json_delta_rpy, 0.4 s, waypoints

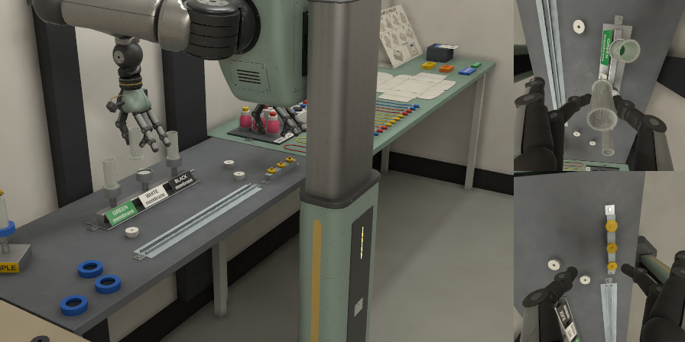R 314 -384 139, -2 0 -100, -100 0 2, 66, tips 0 -43 145, 23 103 129, 0 41 146, -23 102 129. L 461 67 212, -3 0 -100, 100 0 -3, 27, tips 0 27 144, 23 -85 143, 0 -17 146, -23 -88 141. Base. Camera -738 1305 806, 51 -77 -38, -84 -55 -1

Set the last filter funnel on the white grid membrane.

{"right": {"position": {"x": -0.1, "y": 0.5, "z": 0.8}, "rotation": {"roll": 0.4, "pitch": 0.3, "yaw": 0.1}, "thumb": {"thumb_x": 0.0, "thumb_y": 0.6, "thumb_z": 0.0}, "index": {"index_x": 0.0, "index_y": -0.4, "index_z": 0.2}, "middle": {"middle_x": 0.0, "middle_y": 0.4, "middle_z": 0.0}, "ring": {"ring_x": 0.0, "ring_y": 0.1, "ring_z": -0.1}}, "left": {"position": {"x": 30.8, "y": -59.4, "z": -30.5}, "rotation": {"roll": -0.1, "pitch": -0.8, "yaw": 0.1}, "grip": 0.10, "thumb": {"thumb_x": 0.0, "thumb_y": -17.6, "thumb_z": -5.8}, "index": {"index_x": 0.0, "index_y": 0.1, "index_z": 0.1}, "middle": {"middle_x": 0.0, "middle_y": 25.1, "middle_z": -11.0}, "ring": {"ring_x": 0.0, "ring_y": -1.1, "ring_z": -0.4}}, "base": {"forward": 0.2, "left": 0.1, "turn_left": 0.0}}
